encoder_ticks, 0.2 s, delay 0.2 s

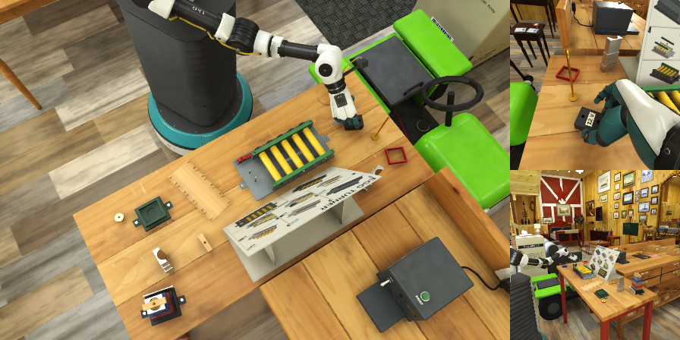R joints 64 -18 41 -35 -62 80, 774 -71 59, 39 31 -87, 62 -78 0, 37, tips 15 11 124, 15 82 126, 6 43 74, -10 40 66, -21 39 59. Torso joints 272. Base. Camera 817 -847 1315, -17 32 -93, 84 54 3
2774,1841,2518,1646,1342,2956,37,15,11,124,15,82,126,6,43,74,-10,40,66,-21,39,59,272,0,0,2048

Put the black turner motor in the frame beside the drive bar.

2762,1844,2501,1634,1366,2977,37,15,11,124,15,83,126,6,43,74,-10,40,66,-21,40,59,272,0,0,2048
